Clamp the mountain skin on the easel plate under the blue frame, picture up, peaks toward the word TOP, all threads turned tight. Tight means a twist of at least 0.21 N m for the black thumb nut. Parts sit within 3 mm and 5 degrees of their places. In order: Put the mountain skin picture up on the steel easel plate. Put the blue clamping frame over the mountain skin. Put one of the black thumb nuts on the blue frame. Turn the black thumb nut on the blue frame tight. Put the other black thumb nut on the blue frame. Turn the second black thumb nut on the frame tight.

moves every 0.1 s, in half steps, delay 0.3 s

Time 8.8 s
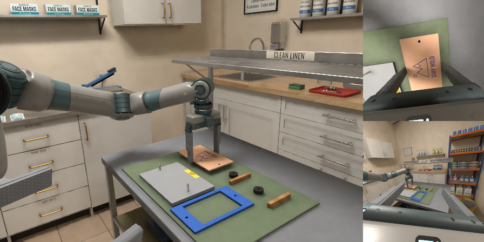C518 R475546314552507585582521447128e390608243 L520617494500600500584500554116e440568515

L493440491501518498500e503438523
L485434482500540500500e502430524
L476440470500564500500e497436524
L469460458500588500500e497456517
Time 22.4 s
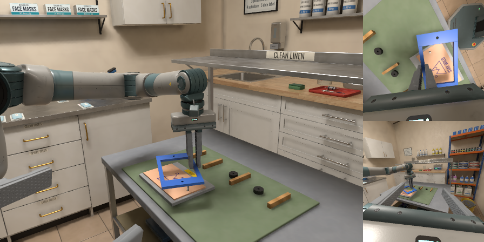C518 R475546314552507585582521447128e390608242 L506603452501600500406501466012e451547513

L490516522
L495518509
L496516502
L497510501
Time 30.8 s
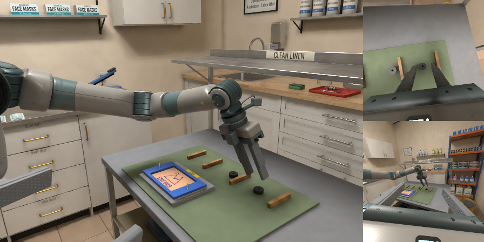C518 R475546314552507585582521447128e390608242 L556607434530595499550484415052e469560484

L498546499500500535500
L497550501501500522500
L496548502
L498534503
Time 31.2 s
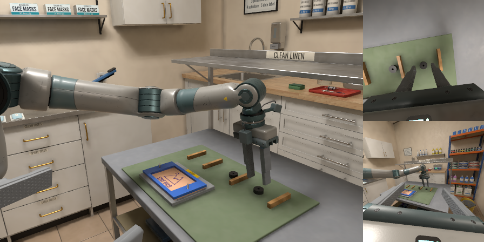C518 R475546314552507585582522447128e390608242 L557611434507600500552496415052e477555470

L499522502
hold
hold
hold
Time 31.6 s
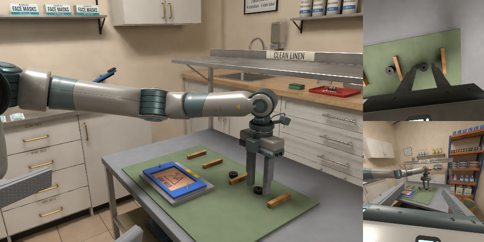C518 R475546314552507585582521447128e390608242 L557619434500600500552500415052e478556466

hold
L496498502500500500460
L496498502500500500460
L496498502500500500460
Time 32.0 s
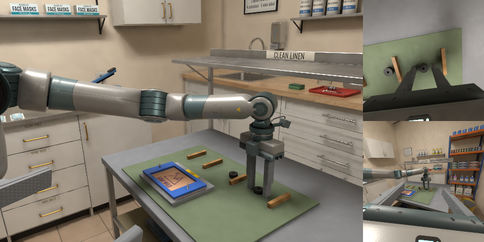C518 R475546314552507585582521447128e390608242 L557619434500600500552500415052e478557466

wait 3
L497492501
L496480502
L490456501499496497500
L480432502498492492500
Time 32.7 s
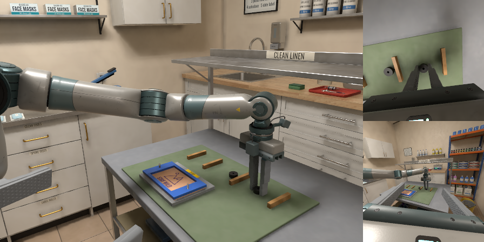C518 R475546314552507585582521447128e390608242 L557619434500600500552500415028e478557466

L462422501498484483500
L445420503496476475500
L427432501495468469500
L411448501493462465500
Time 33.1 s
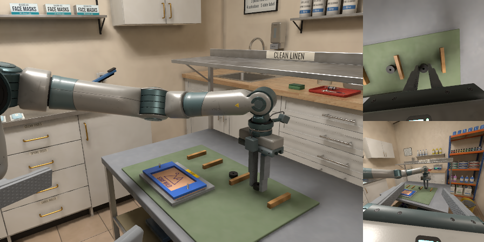C518 R475546314552507585582522447128e390608242 L556613434503600500554499416028e476555471

L400462501490458466500
L382478500486454476500
L369488502486450489500e442522575
L356500501487448513500e461484563
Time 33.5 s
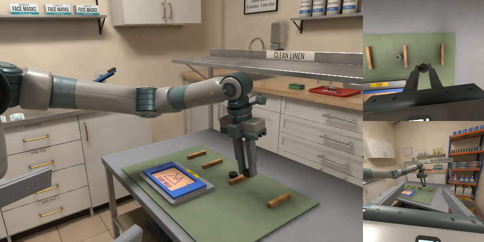C518 R475546314552507585582521447128e390608242 L543602434523597500568484428028e467560488

L348508501490446533500e478450552
L356512501491450546500e490436541
L370512500493454547500e495436532
L402512500497466537500e500446519
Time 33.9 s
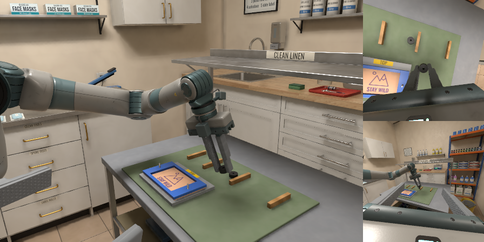C518 R475545314552507585582521447128e390608243 L525601434526597500582478448028e459560500

L434516501499478525500e499466513
L465520500499488513500e499486506
L484524500
L495520501
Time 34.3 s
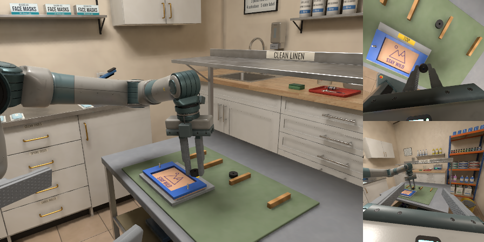C518 R475546314552507585582521447128e390608242 L506603434504600500595496469028e458551504

L497514501
hold
hold
hold
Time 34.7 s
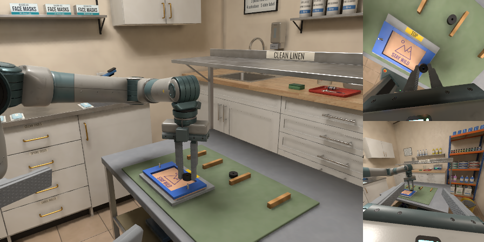C518 R475546314552507585582521447128e390608242 L503606434500600500596500472028e458552505

L499500502
hold
hold
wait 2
L497500501
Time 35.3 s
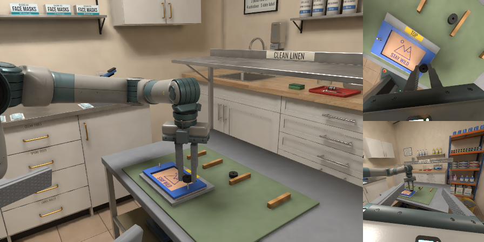C518 R475546314552507585582521447128e390608242 L503607434500600500596500472028e458552505

L499502502500498500500
L499506502500486500500
L499508502500472500500
L497512501500458500500
L497512501500452500500
L497512501500450500500
L498512499500452500500
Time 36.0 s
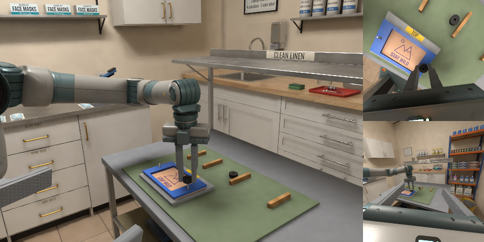C518 R475546314552507585582521447128e390608242 L503609434500600500599500483028e457553504

L498512499500464500500
L497512501500478500500
L499508502
L499504502
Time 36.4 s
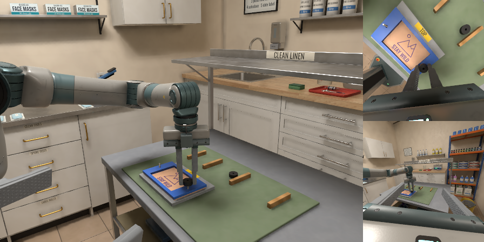C518 R475546314552507585582521447128e390608242 L503611434500600500600500507028e457555504

hold
hold
L499502502500536500500
L497500501500574500500
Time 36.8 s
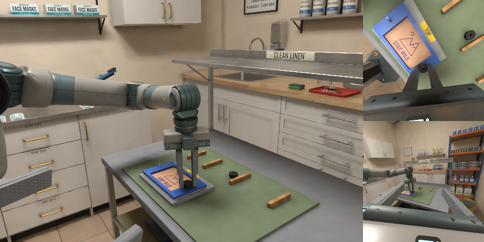C518 R475546314552507585582521447128e390608242 L503612434500600500599500514028e457556504

L497500501498614499500
L497500501498636499500
L497500501500648500500e502480504
L497500501500652500500
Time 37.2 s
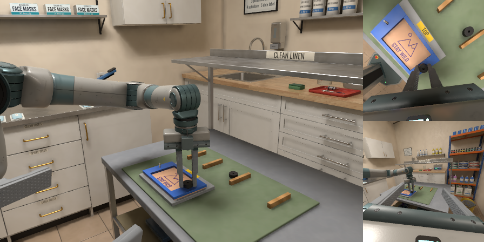C518 R475546314552507585582521447128e390608242 L503612434500600500600500493028e457555504

L497500501500654500500
L497500501500654500500
L497500501500654500500
L497500501500654500500
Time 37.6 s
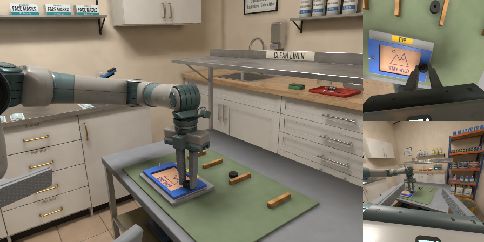C518 R475546314552507585582521447128e390608243 L503612434500600500557500418028e457552505

L497500501500654500500
L497500501500652500500
L497500501500652500500e503480502
L497500501500654500500
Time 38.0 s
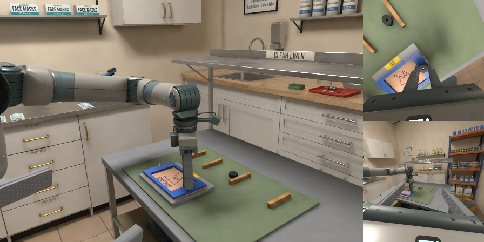C518 R475546314552507585582521447128e390608243 L503612434500600500477500403028e458550505

L497498501499654502500
L497498501499654502500
L499498502500654500500
L499498502500654500500
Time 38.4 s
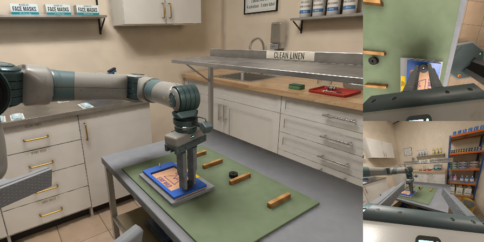C518 R475546314552507585582521447128e390608242 L503612434500600500413500452028e458547506

L499498502500654500500
L499498502500652500500
L499498502500652500500
L499498502500654500500e503486499
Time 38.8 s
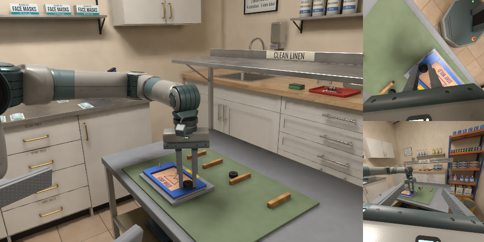C518 R475546314552507585582521447128e390608242 L503612434500600500403500522028e458546506

L499498502500654500500
L499498502500654500500
L499498502500654500500
L499498502500652500500
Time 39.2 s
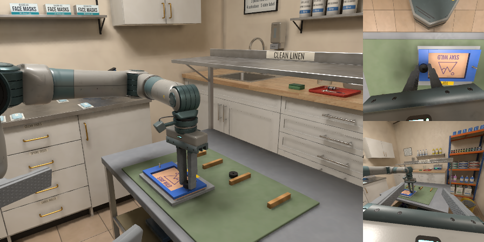C518 R475546314552507585582521447128e390608242 L503612434500600500451500587028e458544506

L499498502501644498500
L499498502501628498500
L499498502501590498500e504488498
hold
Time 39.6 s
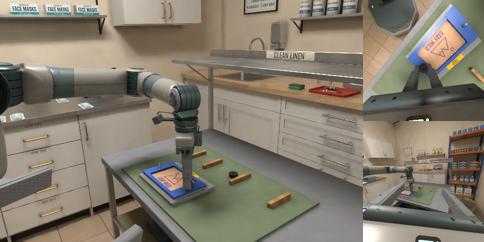C518 R475546314552507585582521447128e390608242 L503612434499600499531501595028e458543506

hold
hold
hold
hold
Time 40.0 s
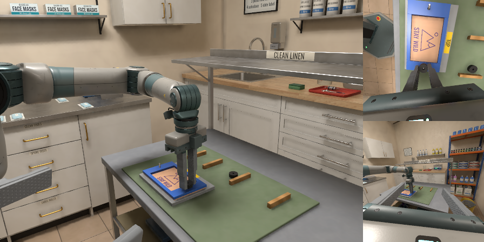C518 R475546314552507585582521447128e390608242 L503612434499600500572501570028e459541506

L499498502500462500513
L499500502500424500500
L497500501500384500500
L497500501500364500500
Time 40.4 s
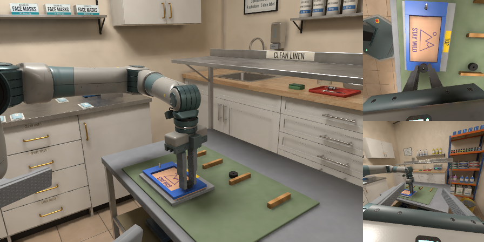C518 R475546314552507585582521447128e390608242 L503612434500600500566501575041e459541506

L498498499500352500500
L498498499500348500500
L497500501500346500500
L497500501500346500500e502506497
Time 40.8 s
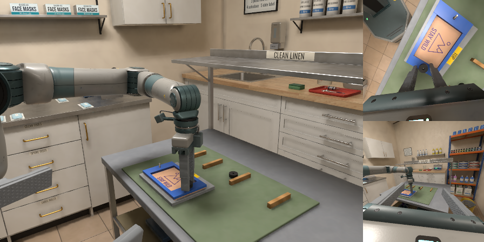C518 R475546314552507585582521447128e390608242 L503612434500600499511501599041e458543506

L497498501500346500500
L497498501500346500500
L497498501500348500500
L497498501500348500500
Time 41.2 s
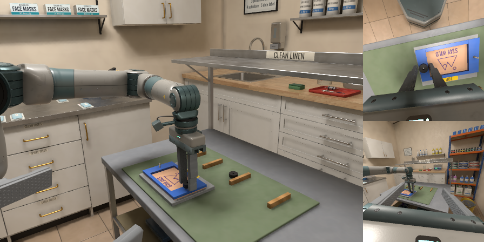C518 R475546314552507585582521447128e391608242 L503612434500600500433500574041e458544506

L499498502500348500500
L499498502500346500500
L499500502500346500500
L497500501500346500500
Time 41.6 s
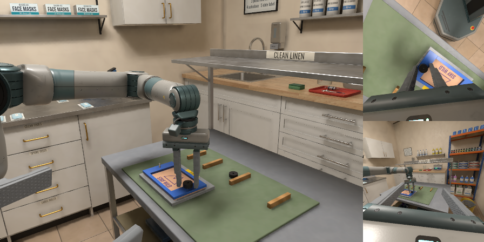C518 R475546314552507585582521447128e391608242 L503612434500600500400500501041e458546506

L497498501500346500500e499510497
L497498501500346500500
L499498502500346500500
L499498502500346500500
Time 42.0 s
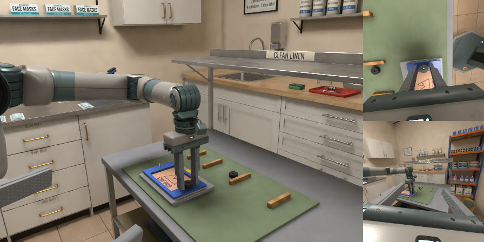C518 R475546314552507585582521447128e391608242 L503612434500600500440500420041e458549505

L499500502500346500500
L497500501500346500500
L497498501500348500500e500512496
L497498501500348500500
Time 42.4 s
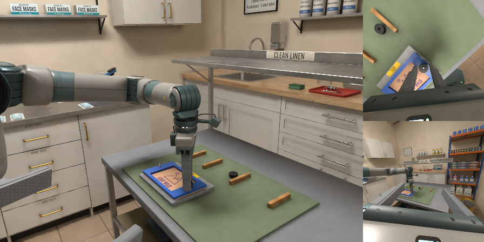C518 R475546314552507585582521447128e390608243 L503612434500600500509500400041e457551505

L498498499500348500500
L498498499500348500500
L497498501500354500500
L499498502500368500500
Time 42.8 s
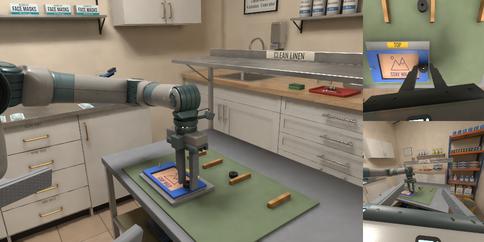C518 R475546314552507585582521447128e390608243 L503612434500600499585500448041e457553505

L497500501500406500500
hold
hold
hold
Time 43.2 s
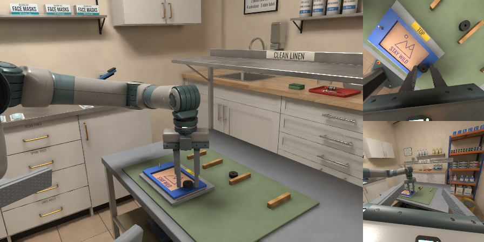C518 R475546314552507585582521447128e390608243 L503612434500600500600500508041e457556504

hold
hold
L499498502500538500483
L499498502500578500500
L499498502500616500500e506478501
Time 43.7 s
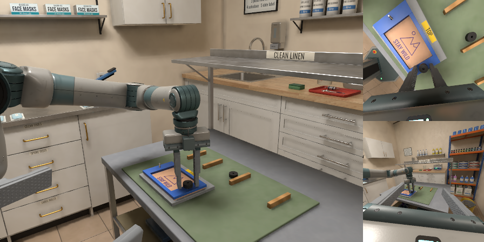C518 R475546314552507585582521447128e390608243 L503612434500600500599500517041e457557504

L499498502500636500500
L499498502500648500500
L499498502500652500493
L499498502500654500504
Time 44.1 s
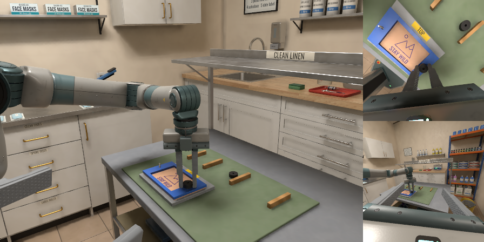C518 R475546314552507585582521447128e390608242 L503612434500600500597500477029e457554504

L499498502500654500500
L499498502498654499500
L499498502498654499500
L499498502498654499500e504478500
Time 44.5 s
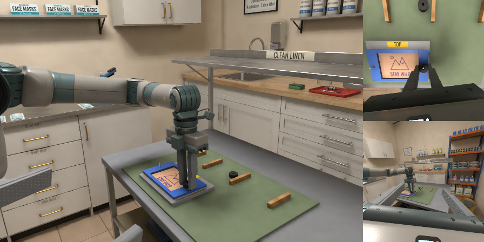C518 R475546314552507585582521447128e391608242 L503612434500600500549500413029e457552505

L499498502498654499500
L499498502498652499500
L499496502498652499500
L500496500498654499500
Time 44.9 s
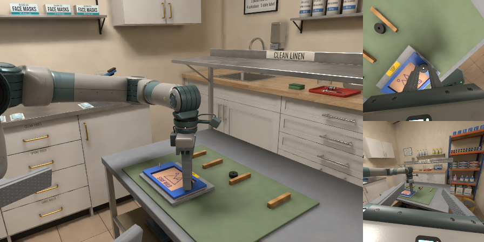C518 R475546314552507585582521447128e391608242 L503612434499600500469500405029e458549505

L498496499498654499500
L498496499498654499500
L498496499498654499500
L497496501498654499500
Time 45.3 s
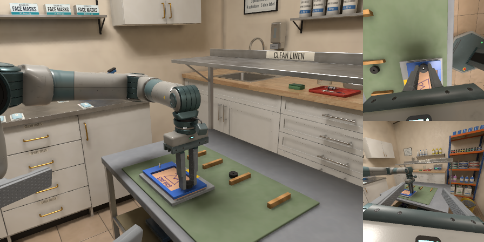C518 R475546314552507585582521447128e391608242 L503612434500600500405500469029e458547506

L497496501500654500500e502486501
L497496501500654500500
L497496501500654500500
L497496501498654499500
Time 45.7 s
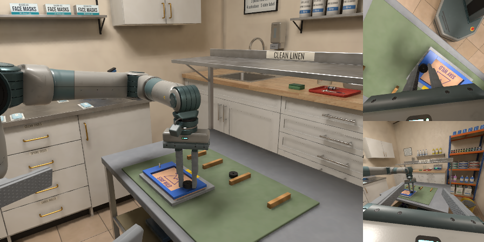C518 R475546314552507585582521447128e391608242 L503612434500600500408500540029e458546506

L497496501498654499500
L497496501498654499500e502484501
L497496501498652499500
L497496501498646499500
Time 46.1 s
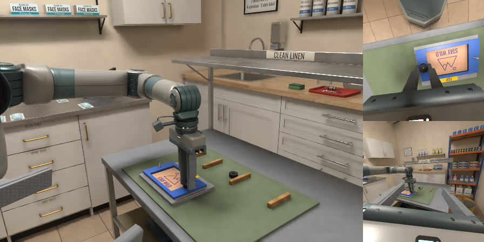C518 R475546314552507585582521447128e390608242 L503612434500600500468500595029e458544506

L497496501500630500500
L497496501500592500500
L497496501500552500500
hold
